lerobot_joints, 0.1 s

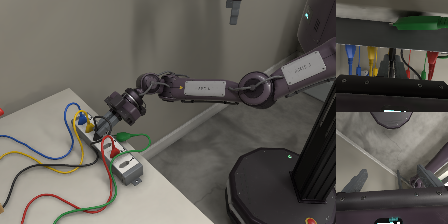R joints 156 16 -120 113 -55 54 -172, 372 -32 320, 0 0 -100, 0 100 0, 110. L joints 50 1 -54 36 55 -53 39, 758 252 69, 66 66 -36, -71 71 0, 12. Torso joints 690. Camera 520 859 703, 4 -74 -67, -100 -5 0
{"right_j1.pos": 155.6, "right_j2.pos": 15.8, "right_j3.pos": -119.9, "right_j4.pos": 113.4, "right_j5.pos": -54.9, "right_j6.pos": 53.9, "right_j7.pos": -172.2, "right_grip.pos": 100, "left_j1.pos": 50.2, "left_j2.pos": 1.2, "left_j3.pos": -54.4, "left_j4.pos": 35.6, "left_j5.pos": 54.5, "left_j6.pos": -52.6, "left_j7.pos": 38.6, "left_grip.pos": 11, "t1.pos": 690.0}

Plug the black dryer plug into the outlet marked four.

{"right_j1.pos": 155.6, "right_j2.pos": 15.6, "right_j3.pos": -120.1, "right_j4.pos": 113.0, "right_j5.pos": -55.0, "right_j6.pos": 54.1, "right_j7.pos": -172.5, "right_grip.pos": 100, "left_j1.pos": 50.0, "left_j2.pos": 1.5, "left_j3.pos": -53.4, "left_j4.pos": 36.1, "left_j5.pos": 53.3, "left_j6.pos": -53.5, "left_j7.pos": 38.1, "left_grip.pos": 0, "t1.pos": 689.0}
